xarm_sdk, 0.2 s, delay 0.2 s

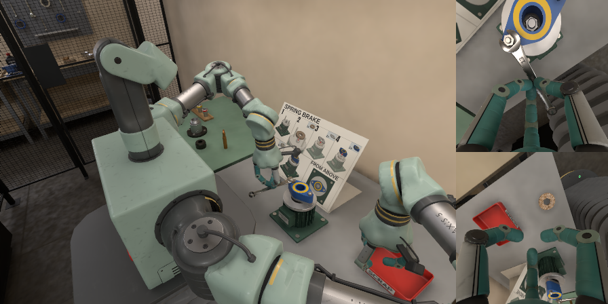R 392 -293 194, 0 0 -100, -53 85 0, 30, tips 0 -23 132, 20 12 133, -20 12 133. L 379 64 176, 6 -9 -99, -14 -99 8, 1, tips 0 12 145, 4 -5 145, -5 -5 146. Base. Camera -18 -445 758, 36 74 -57, 86 -50 -10
right.set_servo_cartesian([391.6, -293.3, 194.5, 179.8, 0.0, -148.3])
right.set_gripper_position(179)
right.move_thumb(0.0, -23.1, 132.5)
right.move_index(19.6, 11.8, 132.7)
right.move_middle(-19.6, 11.8, 132.7)
left.set_servo_cartesian([379.0, 64.4, 176.5, 175.6, -4.3, -7.6])
left.set_gripper_position(8)
left.move_thumb(0.0, 12.1, 145.2)
left.move_index(4.4, -5.2, 145.3)
left.move_middle(-5.3, -4.9, 145.7)
base.move(0.0, 0.0, 0.0)

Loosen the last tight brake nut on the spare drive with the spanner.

right.set_servo_cartesian([391.3, -293.7, 194.4, 179.7, 0.0, -148.3])
right.set_gripper_position(178)
right.move_thumb(0.0, -23.1, 132.8)
right.move_index(20.1, 11.6, 132.0)
right.move_middle(-20.1, 11.6, 132.0)
left.set_servo_cartesian([377.7, 40.0, 177.1, 175.2, -4.7, 9.2])
left.set_gripper_position(143)
left.move_thumb(0.0, -9.3, 131.9)
left.move_index(-21.7, 12.5, 120.7)
left.move_middle(22.0, 12.6, 120.3)
base.move(-0.2, -0.1, 0.0)
